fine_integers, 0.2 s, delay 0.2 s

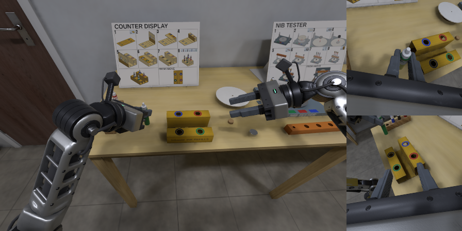R 450 -186 918, 22 85 -49, 97 -25 0, 50. L 449 90 899, 72 -39 -57, -47 -88 0, 17. Base. Head 0 45. Camera 122 0 1206, 71 0 -70, 0 -100 0
44951,-18577,91751,-17979,-13976,-10569,5044,44931,8989,89923,25230,-6310,13138,1656,0,0,0,11,7804

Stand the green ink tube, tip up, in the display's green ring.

44951,-18587,91763,-17974,-13974,-10575,5044,43569,-516,89949,24249,-8029,12637,0,4,1,0,17,7803
